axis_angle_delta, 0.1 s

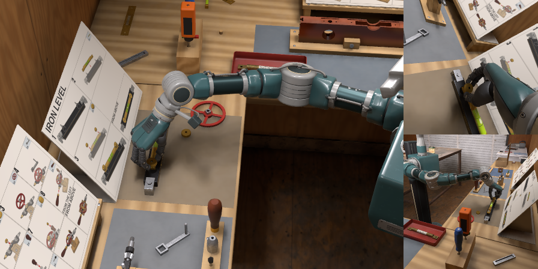R 686 133 61, 0 0 -100, 46 89 0, 20, tips 15 29 124, 24 64 125, 6 65 125, -9 40 64, -21 39 57. Base. Camera 29 1102 1426, 31 -60 -74, -89 -45 -1

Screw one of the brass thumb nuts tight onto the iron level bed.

position: 0.0 -0.2 0.1; rotation: 0.00 0.00 -1.00 22.5; gripper: 0.5; thumb: 0.1 1.5 -0.4; index: -0.1 -0.8 -0.2; middle: -0.1 -0.6 -0.3; ring: 0.0 0.0 -0.3; little: 0.1 0.1 -0.3
base: 0.0 0.0 0.0
